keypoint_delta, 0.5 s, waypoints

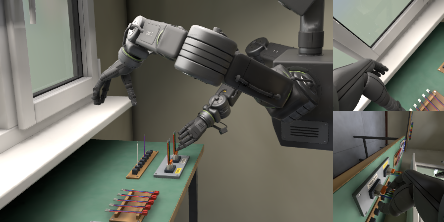R 33 491 1438, -75 64 16, -22 0 -98, 17, tips 13 19 104, 12 60 106, 6 36 62, -9 34 55, -18 33 50. L -137 252 1119, 0 100 0, 92 0 -39, 81, tips 13 10 103, 18 -89 104, 3 -90 105, -11 -90 102, -24 -88 86. Base. Camera 546, -1 24 97, 100 3 0

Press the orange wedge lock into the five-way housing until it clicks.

R500508500499501495501501504t500500500i500499499m500500500r500500500l501500499 L500500500500500499500500499 B500500500
